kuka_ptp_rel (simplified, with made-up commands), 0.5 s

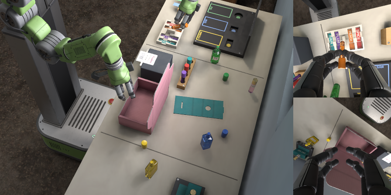R joints 10 -27 60 98 73 -160 -60, 439 -249 1025, 24 0 -97, -51 85 -13, 20, tips 18 -18 147, 18 18 147, -18 18 147, -18 -18 147. L joints 11 -3 64 37 57 -141 -57, 489 268 910, -19 -8 -98, 19 98 -11, 0, tips 18 7 146, 18 -7 146, -18 -17 147, -18 17 147. Torso joints 780. Base. Camera 763 -905 2094, -20 51 -83, 93 36 0

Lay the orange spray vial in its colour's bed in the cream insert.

R: PTP_REL {A1 0.11, A2 -0.38, A3 0.15, A4 0.33, A5 0.12, A6 -0.06, A7 -0.02}
R: GRIP(20.0)
L: PTP_REL {A1 0.96, A2 17.56, A3 -14.31, A4 -17.35, A5 -5.06, A6 -2.81, A7 10.79}
L: GRIP(0.5)
